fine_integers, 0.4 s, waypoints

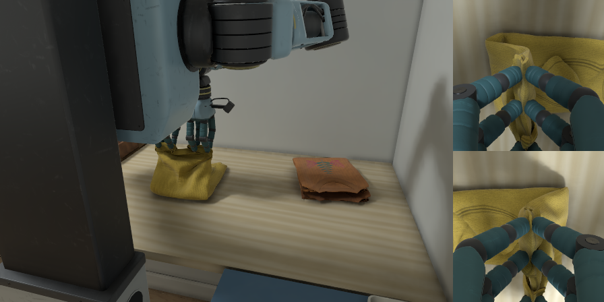R 348 -60 140, 0 0 -100, -100 0 0, 0, tips 18 -6 131, 19 10 132, -19 10 132, -19 -7 131. L 348 46 141, 1 0 -100, 100 1 1, 0, tips 19 4 131, 19 -12 131, -19 -13 130, -19 3 131. Base. Camera -437 -362 465, 89 26 -38, 28 -96 -2
34830,-6020,14010,22180,-22231,-32,0,1845,-578,13110,1857,979,13175,-1857,958,13238,-1857,-686,13142,34793,4579,14131,22071,22312,64,33,1885,414,13107,1857,-1239,13099,-1857,-1268,13046,-1857,289,13058,0,0,0

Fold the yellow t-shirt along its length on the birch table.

34682,-6024,14077,22199,-22233,-6,0,1845,2353,11059,1857,-3346,9608,-1857,-3549,9457,-1857,3471,9567,34600,4631,14158,22067,22292,89,0,1880,-2487,11006,1857,3020,9821,-1857,2813,9951,-1857,-3507,9657,-4,-1,1
